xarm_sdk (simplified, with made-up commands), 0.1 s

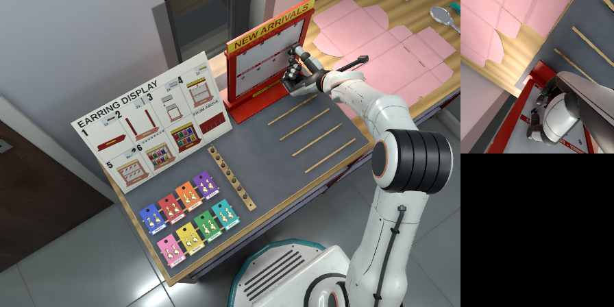R 745 -367 148, 100 -1 -6, -6 0 -100, 15, tips 24 39 154, 25 90 157, 9 62 105, -14 58 92, -31 56 83. Base. Camera 259 200 1096, 30 -20 -93, -56 -83 0
arm.set_servo_cartesian([745.1, -367.3, 147.8, -93.4, 0.1, -90.3])
arm.set_gripper_position(96)
arm.move_thumb(24.2, 39.1, 154.3)
arm.move_index(25.1, 90.1, 156.9)
arm.move_middle(9.1, 61.6, 105.3)
arm.move_ring(-14.1, 58.1, 92.4)
arm.move_little(-30.9, 56.2, 82.9)
base.move(0.0, 0.0, 0.0)

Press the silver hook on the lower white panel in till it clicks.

arm.set_servo_cartesian([742.3, -367.6, 142.6, -93.4, 0.2, -90.3])
arm.set_gripper_position(76)
arm.move_thumb(24.1, 43.1, 154.4)
arm.move_index(25.1, 90.0, 156.9)
arm.move_middle(9.1, 61.9, 105.2)
arm.move_ring(-14.1, 57.1, 93.7)
arm.move_little(-30.3, 56.2, 83.6)
